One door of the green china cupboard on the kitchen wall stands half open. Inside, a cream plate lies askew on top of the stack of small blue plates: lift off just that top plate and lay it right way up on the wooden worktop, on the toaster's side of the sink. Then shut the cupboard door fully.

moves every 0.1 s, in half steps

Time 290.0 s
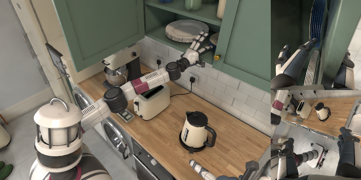C542 R548648317499566575588537469126t500425645i523574647m500574647r477574647e535665218 L582638482580481556516598511126t500584641i523498653m500421644r477418643e463664419

L511500478498504501500t500499501
L509500484
L509500484500502500500t500497501
L509502486t500496502
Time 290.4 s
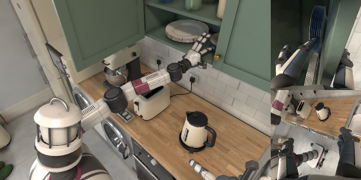C542 R548648317499566575588537469126t500425645i523574647m500574647r477574647e535665218 L584638479581482555515598510126t500581643i523497654m500421644r477418643e463664419

L504512491499502503500
L500522496496502505500
L494526501494500506500
L495524498497500506500t500499500
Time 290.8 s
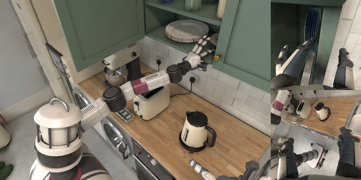C542 R548648317499566575588537469126t500425645i523574647m500574647r477574647e535665218 L584642477582486555512599507126t500580644i523492655m500421644r477418643e461665422

L502516483498502505500
L511506469499504503500
L521502466500504500500
L526502472500504500500
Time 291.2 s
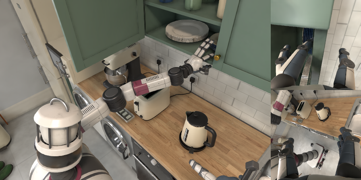C542 R548648317499566575588537469126t500425645i523574647m500574647r477574647e535665218 L587644472584487553511599506126t500579643i523491655m500421644r477418643e461665422

L521502489
L514500501
L506494506499500498500
L502486504501500497500
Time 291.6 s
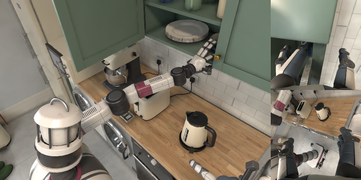C542 R548648317499566575588537469126t500425645i523574647m500574647r477574647e535665218 L589643471584487552511599506126t500579643i523491655m500421644r477418643e466664415

L501482502504500495500
L502482499503500494500
L500484500503500494500
L500486500
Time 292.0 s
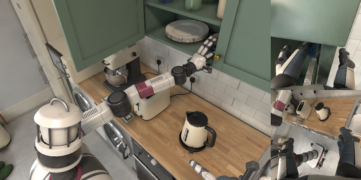C542 R548648317499566575588537469126t500425645i523574647m500574647r477574647e535665218 L589640471584483552515599509126t500579643i523491655m500421644r477418643e468663412

L500488500501500497500
L500490500
hold
hold
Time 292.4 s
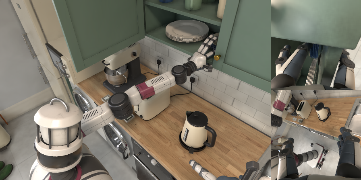C542 R548648317499566575588537469126t500425645i523574647m500574647r477574647e535665218 L590638471584482552516598509126t500579643i523491655m500421644r477418643e470662408

hold
hold
L500500500
L496498497
L485500492e455518581
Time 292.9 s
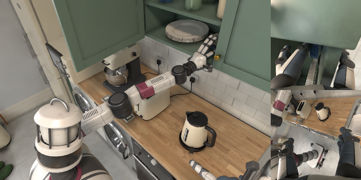C542 R548648317499566575588537469126t500425645i523574647m500574647r477574647e535665218 L589637471583482552516598509126t500579643i523491655m500421644r477418643e468662411

L472504490
L451500485502504499500
L435500476503508501500
L421500479500516500500
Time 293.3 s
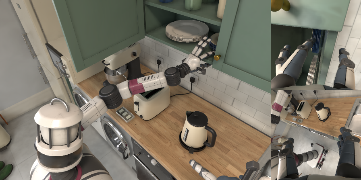C542 R548648317499566575588537469126t500425645i523574647m500574647r477574647e535666218 L580638467585481550516598509126t500579643i523491655m500421644r477418643e453667431

L414498487500526500500e393512584
L423496496502528499500
L444492501502524499500
L469494501500516500500
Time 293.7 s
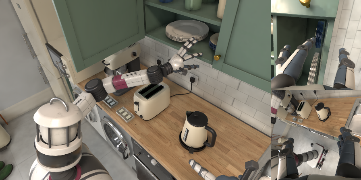C542 R548648317499566575588537469126t500425645i523574647m500574647r477574647e535665218 L565637466591481537518598507126t500579643i523491655m500421644r477418643e434668445

L489496501500508500500
hold
L501500502
hold
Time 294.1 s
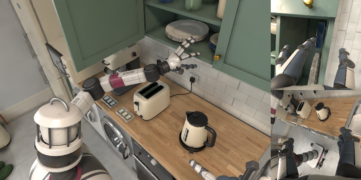C542 R548648317499566575588537469126t500425645i523574647m500574647r477574647e535665218 L562637466593481532518598506126t500579643i523491655m500421644r477418643e431667446

Li500492500
hold
Li500491501
Li500482502
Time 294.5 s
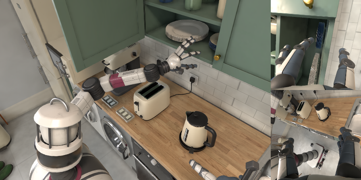C542 R548648317499566575588537469126t500425645i523574647m500574647r477574647e535665218 L562637466593481532518598506126t500579643i523484655m500421644r477418643e431667446

Li500481502
Li500481501
Li500481499
Li500481498
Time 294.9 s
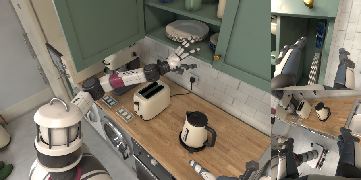C542 R548648317499566575588537469126t500425645i523574647m500574647r477574647e535665218 L562637466593481532518598506126t500579643i523462657m500421644r477418643e431667446

Li500482498
Li500482496
Li500484496
Li500487496
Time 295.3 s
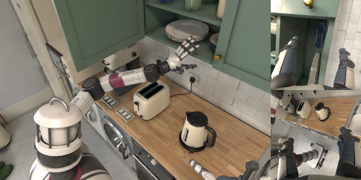C542 R548648317499566575588537469126t500425645i523574647m500574647r477574647e535665218 L562637466593481532518598506126t500579643i523441654m500421644r477418643e431667446

Li500486495
Li500488495
Li500488494
Li500487494
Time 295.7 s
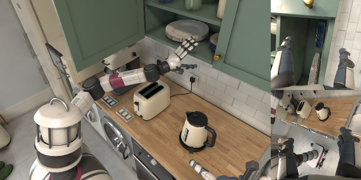C542 R548648317499566575588537469126t500425645i523574647m500574647r477574647e535665218 L562637466593481532518598506126t500579643i523426648m500421644r477418643e431667446

Li500486492
Li500487492
Li500494496
Li500493496
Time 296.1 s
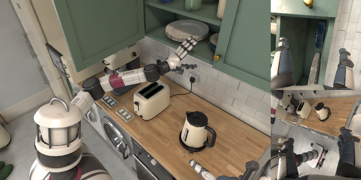C542 R548648317499566575588537469126t500425645i523574647m500574647r477574647e535665218 L562637466593481532518598506126t500579643i523415642m500421644r477418643e431667446

Li500493496
Li500494496
Li500494495
Li500494495
Li500494495
Li500494495
Lt500496501m500505501r500507503
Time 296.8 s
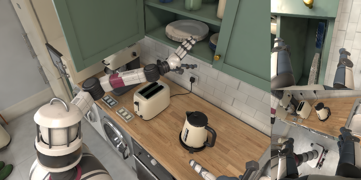C542 R548648317499566575588537469126t500425645i523574647m500574647r477574647e535665218 L562637466593481532518598506126t500579643i523407637m500421644r477418643e431667446

Lt500502499i500494495m500514505r500512505
Lt500491504i500494495m500518506r500518507
Lt500490504i500494495m500518505r500518506
Lt500491504i500494495m500517504r500517504
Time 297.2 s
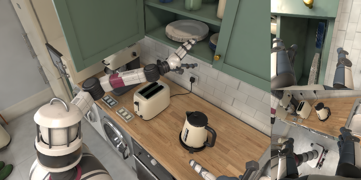C542 R548648317499566575588537469126t500425645i523574647m500574647r477574647e535665218 L562637466593481532518598506113t500571646i523405636m500440650r477437650e431667446

Lt500494502i500494495m500513502r500513502
Lt500495501i500494495m500510501r500510501
Lt500495501i500494495m500507500r500508500
Lt500494501i500494495m500505499r500508500
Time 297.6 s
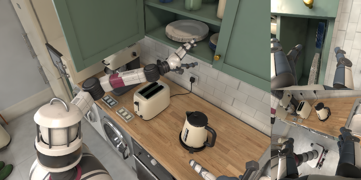C542 R548648317499566575588537469126t500425645i523574647m500574647r477574647e535665218 L562637466593481532518598506095t500565648i523400632m500452652r477450651e431667446

Lt500493501i500495495m500505499r500507499
Lt500493501m500505499r500506499
Lt500493501i500497497m500505499r500506499
Lt500493500i500496496m500505498r500506499
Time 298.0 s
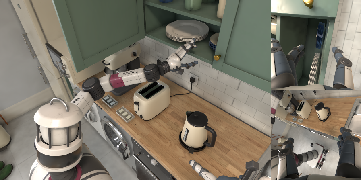C542 R548648317499566575588537469126t500425645i523574647m500574647r477574647e535665218 L562637466593481532518598506082t500558649i523399630m500458650r477458650e431667446

L499498498505500502500t500493500m500505498r500506498
L499492498517498502500t500493500m500505498r500505498
L499488498526494502500t500493499m500505498r500505498
L499484498532492501500t500493499m500505498r500505498
